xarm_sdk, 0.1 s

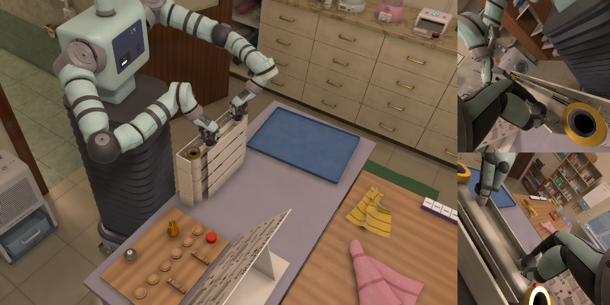R 450 -151 1097, -1 1 -100, 100 2 -1, 12, tips 12 21 104, 13 56 105, 5 36 54. L 491 15 1098, 0 0 -100, 58 81 0, 12, tips 13 -22 104, 13 -56 105, 5 -36 54. Base. Camera 821 -1034 1968, -23 68 -69, 93 36 4
right.set_servo_cartesian([449.6, -151.4, 1097.5, -179.2, -0.3, 90.9])
right.set_gripper_position(128)
right.move_thumb(12.5, 21.2, 104.1)
right.move_index(12.9, 55.6, 105.3)
right.move_middle(5.5, 36.4, 54.4)
left.set_servo_cartesian([490.8, 15.3, 1098.4, -179.8, 0.1, 144.4])
left.set_gripper_position(126)
left.move_thumb(12.6, -21.7, 104.0)
left.move_index(13.2, -56.0, 105.3)
left.move_middle(5.3, -36.5, 54.2)
base.move(0.0, 0.0, 0.0)

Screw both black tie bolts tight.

right.set_servo_cartesian([449.9, -150.9, 1097.5, -179.9, 0.3, 69.9])
right.set_gripper_position(0)
right.move_thumb(13.0, 26.7, 103.1)
right.move_index(13.4, 50.1, 104.3)
right.move_middle(5.5, 37.4, 53.9)
left.set_servo_cartesian([490.8, 13.7, 1098.8, -180.2, 0.0, 123.4])
left.set_gripper_position(0)
left.move_thumb(13.1, -26.7, 103.5)
left.move_index(13.7, -50.5, 104.3)
left.move_middle(5.2, -36.5, 54.6)
base.move(0.0, 0.1, 0.0)
